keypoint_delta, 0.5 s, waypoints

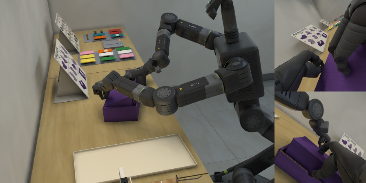R -98 733 1783, -37 93 -3, -93 -37 -7, 63, tips 16 4 124, 24 82 125, 6 82 125, -10 41 64, -21 39 57. L -231 766 1796, -11 94 33, 53 34 -78, 0, tips 16 -48 122, 24 -53 125, 5 -50 125, -10 -42 59, -21 -40 54. Base. Camera 1643, -3 38 92, 100 8 0

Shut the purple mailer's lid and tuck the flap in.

R534506508481497500495494501t499505500i500502500m500502500r500499502l500500502 L500501500499499500499499500t500502500i500501500m500500500r500501501l500500500 B500500500
